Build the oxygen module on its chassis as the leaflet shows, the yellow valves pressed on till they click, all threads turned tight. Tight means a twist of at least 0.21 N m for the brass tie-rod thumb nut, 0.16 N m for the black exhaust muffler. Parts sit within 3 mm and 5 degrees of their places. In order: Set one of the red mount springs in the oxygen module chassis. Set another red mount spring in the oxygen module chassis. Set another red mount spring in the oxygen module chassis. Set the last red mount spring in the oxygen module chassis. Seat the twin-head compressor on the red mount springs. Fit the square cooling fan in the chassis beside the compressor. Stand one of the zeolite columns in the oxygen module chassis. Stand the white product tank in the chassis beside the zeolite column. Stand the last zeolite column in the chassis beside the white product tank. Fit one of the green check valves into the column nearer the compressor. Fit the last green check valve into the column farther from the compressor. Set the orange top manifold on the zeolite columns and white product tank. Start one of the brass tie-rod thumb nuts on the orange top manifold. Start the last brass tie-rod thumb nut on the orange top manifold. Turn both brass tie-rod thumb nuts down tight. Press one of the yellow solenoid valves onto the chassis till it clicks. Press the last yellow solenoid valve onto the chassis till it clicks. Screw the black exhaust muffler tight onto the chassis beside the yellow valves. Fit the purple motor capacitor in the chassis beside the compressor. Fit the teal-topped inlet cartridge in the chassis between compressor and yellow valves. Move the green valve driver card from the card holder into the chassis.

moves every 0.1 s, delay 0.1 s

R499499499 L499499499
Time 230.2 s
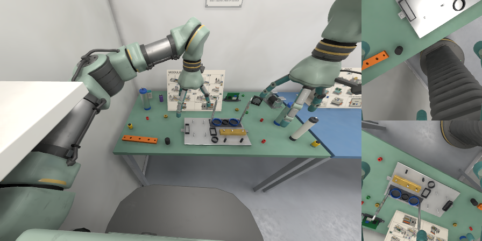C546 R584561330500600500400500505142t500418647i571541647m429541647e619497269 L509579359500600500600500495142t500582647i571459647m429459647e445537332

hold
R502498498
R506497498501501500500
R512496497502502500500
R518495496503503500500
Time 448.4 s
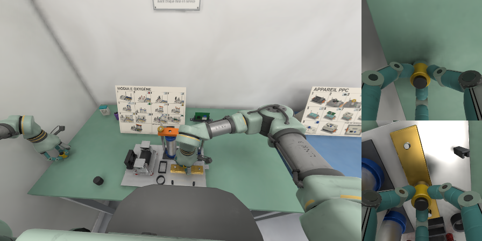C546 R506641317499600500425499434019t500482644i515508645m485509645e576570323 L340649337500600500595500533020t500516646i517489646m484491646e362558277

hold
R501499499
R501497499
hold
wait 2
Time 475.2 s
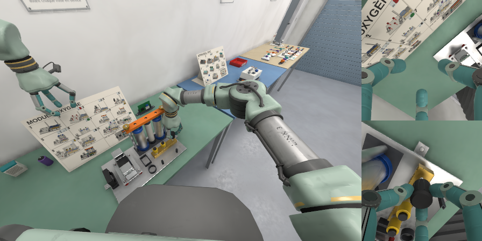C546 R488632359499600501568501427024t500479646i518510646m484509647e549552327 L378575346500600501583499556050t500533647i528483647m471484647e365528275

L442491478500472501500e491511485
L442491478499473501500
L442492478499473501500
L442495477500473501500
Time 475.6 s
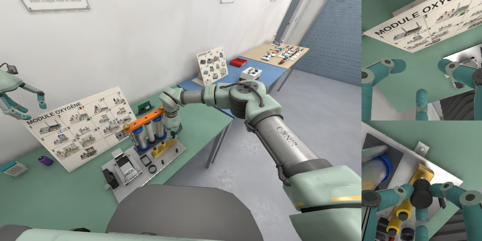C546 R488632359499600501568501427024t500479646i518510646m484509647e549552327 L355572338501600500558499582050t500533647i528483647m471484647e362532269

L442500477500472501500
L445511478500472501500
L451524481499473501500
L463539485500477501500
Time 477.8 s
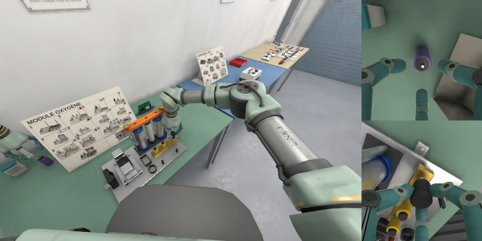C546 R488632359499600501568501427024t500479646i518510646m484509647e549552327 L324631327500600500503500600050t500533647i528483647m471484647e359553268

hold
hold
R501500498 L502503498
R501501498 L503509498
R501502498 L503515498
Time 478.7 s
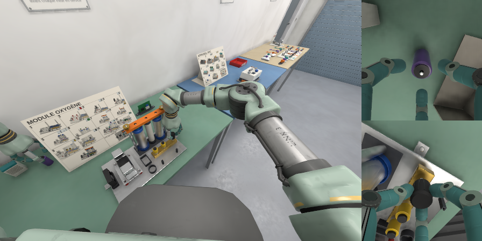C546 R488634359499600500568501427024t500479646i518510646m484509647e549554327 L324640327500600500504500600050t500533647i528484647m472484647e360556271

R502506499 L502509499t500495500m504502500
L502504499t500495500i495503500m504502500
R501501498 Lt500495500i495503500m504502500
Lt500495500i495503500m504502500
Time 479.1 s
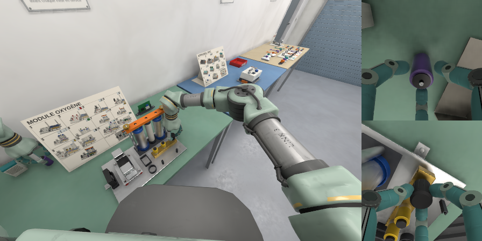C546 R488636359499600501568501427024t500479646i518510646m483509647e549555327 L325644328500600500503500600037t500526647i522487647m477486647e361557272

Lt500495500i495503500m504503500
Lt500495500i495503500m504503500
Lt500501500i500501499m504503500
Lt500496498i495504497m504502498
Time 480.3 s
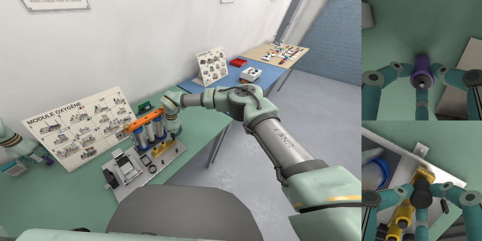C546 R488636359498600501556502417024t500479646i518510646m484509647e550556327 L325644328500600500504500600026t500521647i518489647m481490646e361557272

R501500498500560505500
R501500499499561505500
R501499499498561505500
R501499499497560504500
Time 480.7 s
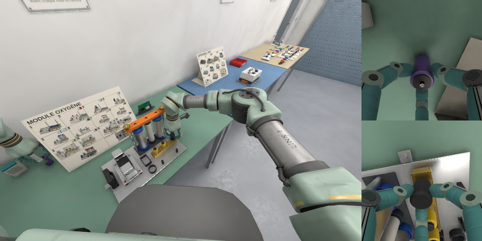C546 R488636359494600504483502401024t500479646i517510646m483509647e553559327 L325644328500600500504500600026t500521647i518489647m481490646e360557272

R501499499497560504500
R501499499496560503500
R501499499496560503500t500515493i484491492m519488488
R501499499496560503500
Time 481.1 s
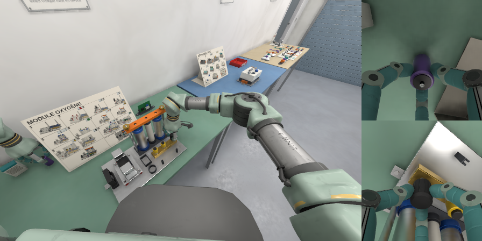C546 R488636360493600504419497441024t500480645i517511646m483510647e555563327 L324644328500600500504500600026t500521647i518489647m481490646e360557272

R501499499496560503500t500511496i488493495m514491492
R501499500496560503500t500504499i496498499m505497498
R501499499496553503500t500499500i500501500m499500500
R502499499499517501500t500498500i501501499m498501500
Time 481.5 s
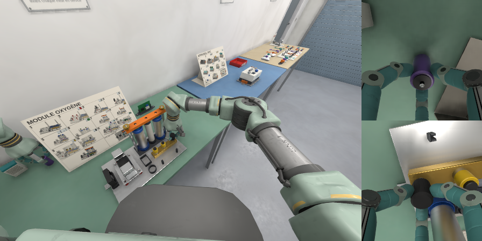C546 R488636360493600504401492515025t500479646i519511647m483510647e555567326 L324644328500600500504500600026t500521647i518489647m481490646e360557272

R502499498502475499500t500497500i502502499m497501500
R502499498504448498500t500496500i503502500m496501500
R501498498505440498500t500496500i504502500m494503499 Li487510493
R501498498505439498500
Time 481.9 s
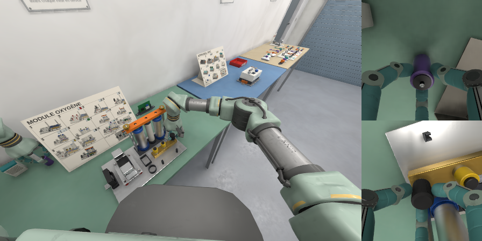C546 R488637360493600504401494485033t500475646i521513646m479512647e556564327 L324644328500600500504500600026t500521647i518489647m481490646e360557272

R501498498504438498500t500498501m497502500
R501498498504438497500
R501498499505439497500i501500501
R501498499505439498500
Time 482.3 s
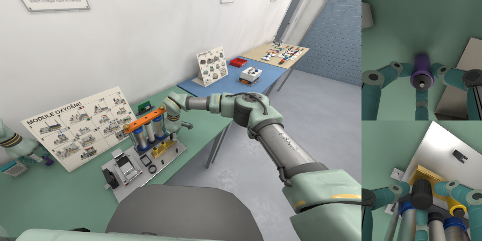C546 R488636359493600504441499419040t500473647i524514646m475514647e555560327 L324644328500600500504500600026t500522647i518490647m482489646e360557272

R501498499505439498500
R501499499505438498500
R501498499505438497500t500504500i496498500m505497500
R502498498505439497500t500505500i495497500
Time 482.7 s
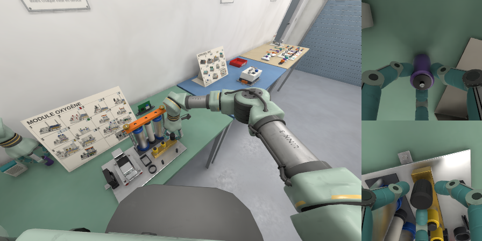C546 R488636360492600504517506402040t500473647i524514647m475514647e554557327 L324644328500600500504500600026t500522647i518490647m482489646e360557272

R501498498505439497500t500505500i495497500m505497500
R501499498504439497500t500505500i495497500m505497500
R501499499504446498500t500502500i497498499m503498499
R501499499501483500500t500506497i492495496m509495496
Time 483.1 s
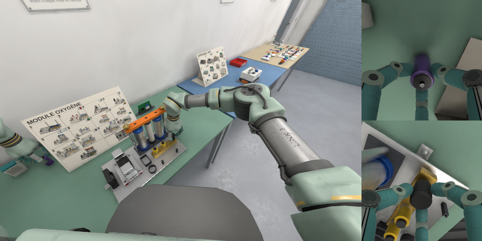C546 R488636360493600504582508443027t500478647i519511647m481510647e553554327 L324644328500600500504500600026t500522647i518490647m482489646e360557272

R501498499498524501500t500511495i486491492m516492492
R501498499496552502500t500514493i483489490m519490489
R501498499496560503500i482491490e500513500
R502498499496561503500m517490490 Le502499508
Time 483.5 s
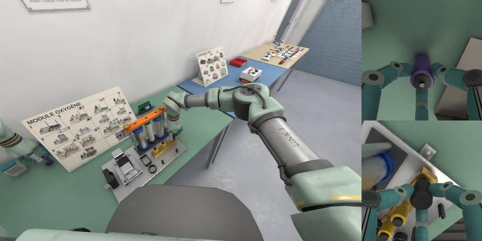C546 R488637360493600504562507422024t500480646i518509646m483510646e553556327 L325644328500600500504500600026t500522647i518490647m482489646e360557272

R502498499496562503500t500510495i485493492m514491492
R502498499496562503500t500508497i488495495m512493494
R501498498495562503500
R501498498495561503500
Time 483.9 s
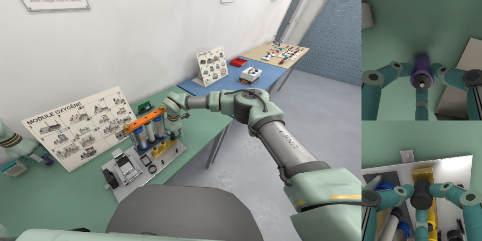C546 R488637360493600505487504401024t500480646i518510646m482511647e555559327 L324644328500600500504500600026t500522647i518490647m482489646e361556272

R501498498495561503500m513492493
R501498498495561503500
R501498498495562503500
R501498498495562503500
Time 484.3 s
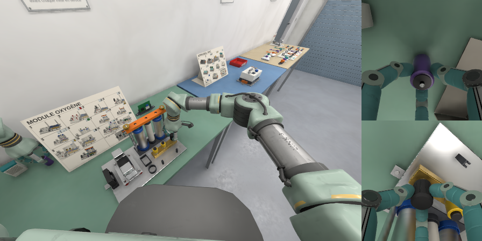C546 R488637360493600504421497439024t500480646i518510646m482511647e555563327 L324644328500600500504500600026t500522647i518490647m482489646e361556272

R501498499496562503500t500505498i490496496m510494495
R501498499496561503500t500502499i497498498m503498498
R501498499496558503500t500499500i501500500m499500500
R501498499497539502500t500498500i501501500m498501500
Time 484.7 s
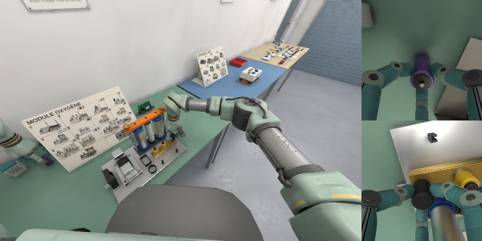C546 R488636360493600504401492514026t500480645i519510647m482511647e556567326 L324644328500600500504500600026t500522647i518490647m482489646e360556272

R501499498499519501500t500497500i501502499m497501500
Rt500496500i502503499m496502500
Rt500495501i503503500m495502500
hold
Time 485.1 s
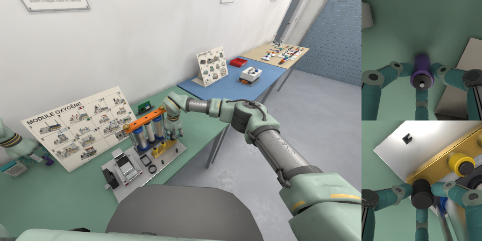C546 R488636360493600504408492539033t500476646i521512646m478513647e556568326 L324644328500600500504500600026t500522647i518490647m482489646e361556273

R501499499500496500500t500497501m498501500
R501498499501477499500
R501498499503457498500
R501498499505443498500i501500500
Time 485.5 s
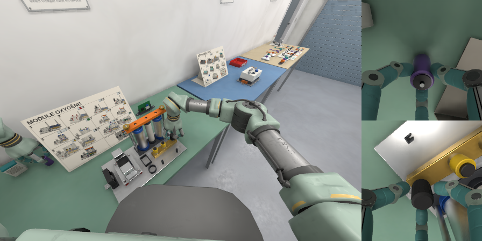C546 R488636360493600504403492523039t500472647i523514646m476514647e556567326 L324644328500600500504500600026t500522647i518490647m482489646e361556273

R501499498505439498500
R501498498504439498500
R501498498504439497500
R501498499505439497500
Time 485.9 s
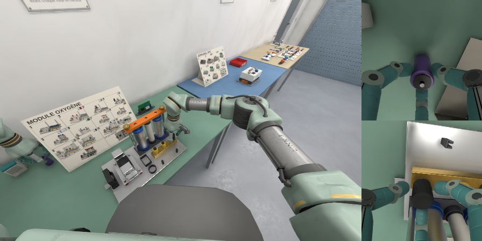C546 R488636360492600504415496448040t500472647i524514647m476514647e555562327 L324644328500600500504500600026t500522647i518490647m482489646e361556273

R501498499505438498500
R501499499505438498500
R501498499505439497500
R501499498505439497500
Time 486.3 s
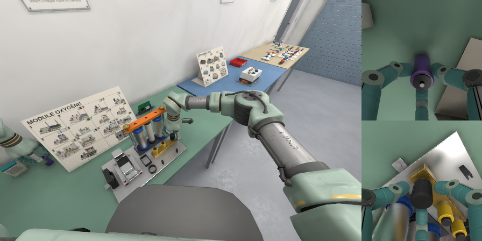C546 R488636360492600504478502403040t500472647i524514647m476514647e554558327 L324644328500600500504500600026t500522647i518490647m482489646e361556273

R501498498505439497500t500504500i496498500m504498500
R501498499504438498500t500505500m505497500
R501498499504439498500t500505500i496498500m505497500
R502499499505439498500t500505500i496498500m505497500 Lm512508493
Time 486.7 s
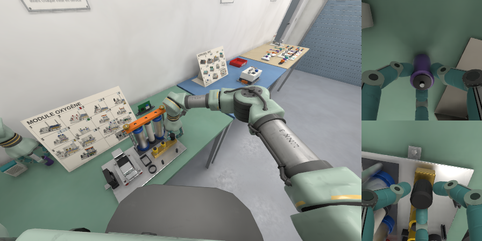C546 R488636360492600504554507416032t500476647i521512647m479512647e553555327 L324644328500600500504500600026t500522647i518490647m482489646e361556273

R502499498505446498500t500505500i496498500m504498500
R502499498502482499500t500503499i497498499m504498498
R501499498498524501500t500507496i491495495m511495494
R501499499496552502500t500513494i485491492m517492491
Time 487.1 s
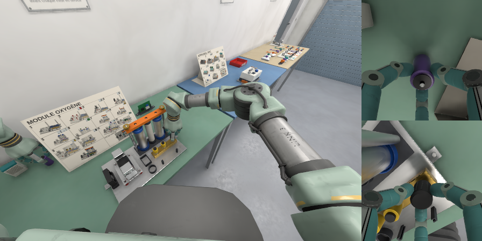C546 R488636360492600505586509450026t500479647i519510647m481510647e553554327 L325644328500600500504500600026t500522647i518490647m482490646e361556273

R502498499495561503500t500510496i487494494m513493494
R502498499495562503500t500509496
R502498498495562503500
R502498498495561502500i488495494m513492493
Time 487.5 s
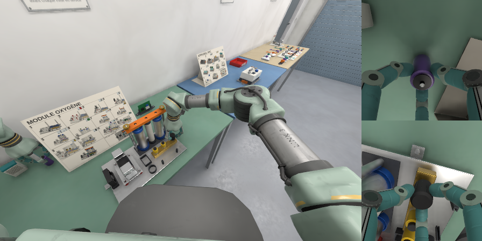C546 R488636360492600504527506404024t500480646i518510646m482510647e554557327 L325644328500600500504500600026t500522647i518490647m482490646e361556272

R501498498496561502500
R501498498496562503500
R501498498496562503500
R501498498495562503500
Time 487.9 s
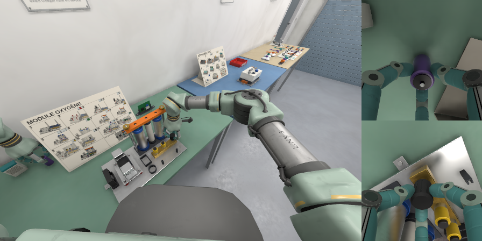C546 R488637360493600505450500413024t500481646i518510646m482510647e555560327 L325644327500600500504500600026t500522647i518490647m482490646e361556272

R501498498495561503500
R501498498495561503500e499516498
R501498498496561503500t500506498i491496496m510494495
R501498498496562503500t500502500i497498499m503498499
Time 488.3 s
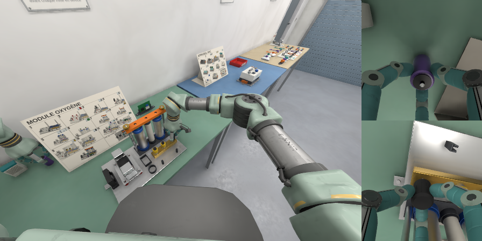C546 R488637359493600504403494475024t500481645i518510646m482511647e556565326 L324644327500600500504500600026t500522647i518490647m482490646e361556272

R501498499496558503500t500499500i501500500m499500500
R500498499497539503500t500498500i501501500m498500500
R501499499499519502500t500497500i502502500m497501500 Lt501488495m511507495
R501499499t500496500i503502500m496502500
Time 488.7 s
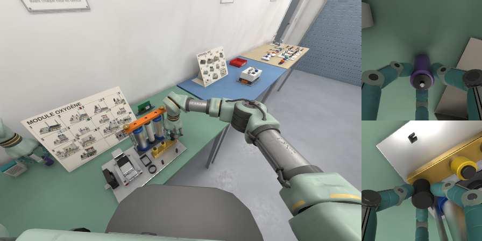C546 R488636360493600504408492537029t500479646i520511646m480511647e556568326 L324644328500600500504500600026t500522647i518490647m482490646e360556273

Rt500494500i503502500m496503500
hold
R501498498500496500500
R501498498502477499500i501501500
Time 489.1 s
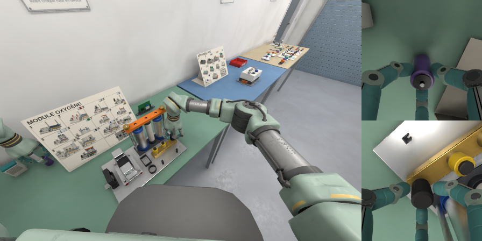C546 R488637360492600504408491539038t500473646i523513646m476514647e556569326 L324644328500600500504500600026t500522647i518490647m481490646e361556273

R501498499503457498500
R501499499504443497500
R501499499505439497500
R501498498505439498500
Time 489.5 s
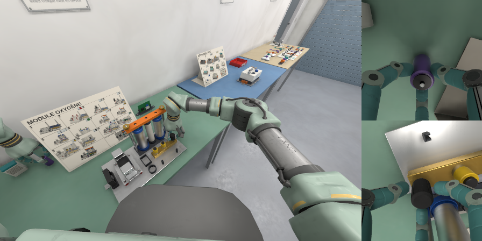C546 R488637360493600504401494485039t500472646i524514646m476514647e555565327 L324644328500600500504500600026t500522647i518490647m481490646e361556273

R501498498505439498500
R501498499504439497500
R501498499505438497500
R501498499505438497500
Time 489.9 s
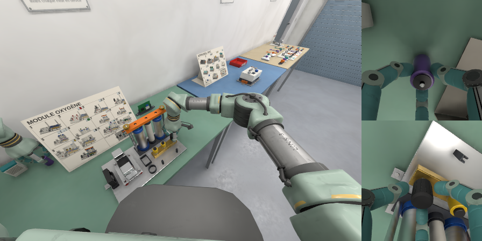C546 R488637360493600504441499419039t500472646i524514646m476514647e555560327 L324644328500600500504500600026t500522647i518490647m481490646e360556273

R502498499505439498500
R501499498504439498500
R501499498504439497500t500502500i497498500m505497499
R501498499505438497500t500509500i496498500
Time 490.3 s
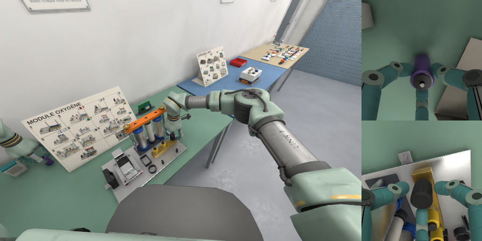C546 R488636360492600504517505402039t500472646i524514646m476514647e554557327 L324644328500600500504500600026t500522647i518490647m481490646e361556273

R501498499505438498500t500509501i496498500m505497500
R501498498505439498500t500503501i496498500m504497500
R501499498504446498500t500498500i496498500m500499500
R502499498501483499500t500502499i499500500m502499499
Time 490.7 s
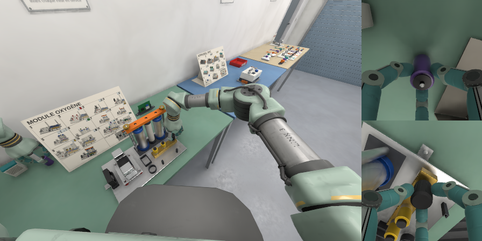C546 R488636360492600504582509443028t500478647i519511647m481510647e553554327 L325644328500600500504500600026t500522647i518490647m481490646e361556272

R502499499498524501500t500509497i494496497m508497497
R501498499496552502500t500514495i489493494m514493493
R502499499496560503500t500515494i485491492m517490491
R502498499496562503500i485491492m516489491
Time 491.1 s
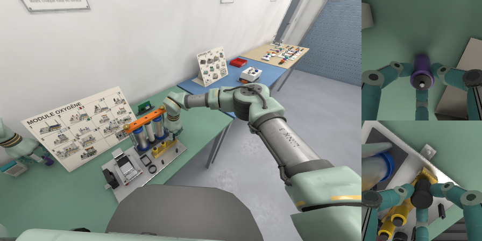C546 R488636360493600504562508422025t500480646i518510646m482511646e554555327 L325644328500600500504500600026t500522647i518490647m481490646e361556272

R502498498496562503500t500515493i484490491m517488490
R502498498495562502500
R502498498495561503500i484490491
R501498498495561503500m518487490
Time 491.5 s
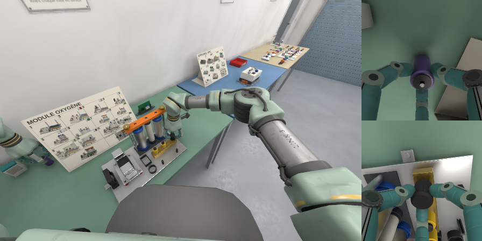C546 R488637360493600504488503401024t500481646i518510646m482511646e554558327 L325644328500600500504500600026t500522647i518490647m481490646e361556272

R501498498495562503500
R501498498495562503500
R501498498495562503500
R501498498496561503500
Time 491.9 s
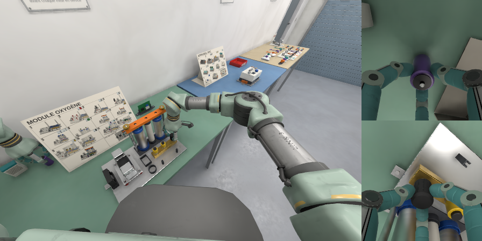C546 R488637360493600504420497440024t500481646i518510646m482511647e555562327 L324644327500600500504500600026t500522647i518490647m481490646e361556272

R501498498496561503500t500511496i487492494m514489492
R501498498496561503500t500504499i495497498m505496498
R500499498496558504500t500499500i500500499m499500500
R500499499497540503500t500498500i501501499m498501500
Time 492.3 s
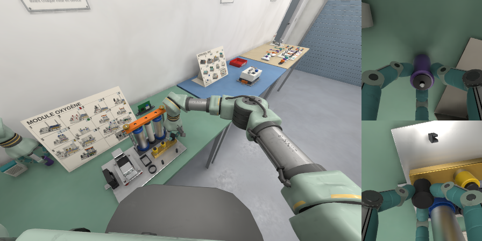C546 R488636360493600505401493514025t500481646i519511647m482512647e556566326 L324644328500600500504500600026t500522647i518490647m481490646e360556272

Rt500497500i502502500m497501500
R501499499t500496500i503502500m496502500
Rt500493500i505503500m495502499
R501499498500500500500t500495500i503502500
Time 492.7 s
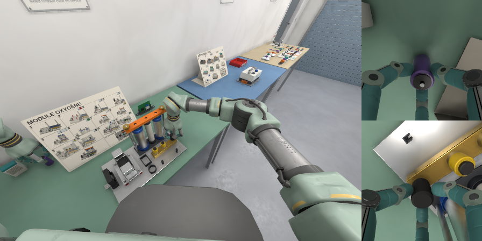C546 R488637360493600504408492539033t500476646i522512646m479513647e556567326 L324644328500600500504500600026t500522647i518490647m481490646e361556273

hold
R501498499500497500500m499500500
R502498499502478499500
R501498499503457498500
